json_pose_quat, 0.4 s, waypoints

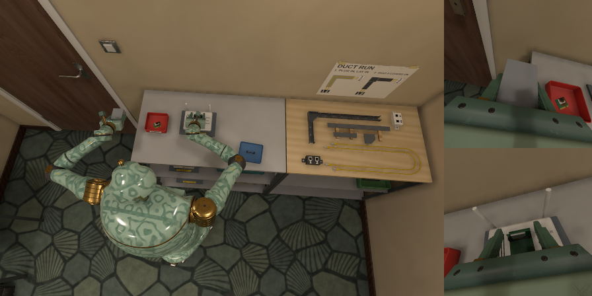R 647 -65 73, 82 10 -56, 11 -99 -1, 64. L 527 367 133, 81 10 -58, 12 -99 0, 59. Base. Camera -16 -333 1457, 33 6 -94, 18 -98 0
{"right": {"position": [0.647, -0.065, 0.073], "rotation": [0.029, -0.883, -0.048, -0.466], "gripper": 0.064}, "left": {"position": [0.527, 0.367, 0.133], "rotation": [0.027, -0.887, -0.054, -0.457], "gripper": 0.059}, "base": [0.000, 0.000, 0.000]}

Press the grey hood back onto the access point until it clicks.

{"right": {"position": [0.629, -0.089, 0.108]}, "left": {"position": [0.532, 0.348, 0.133], "gripper": 0.049}}
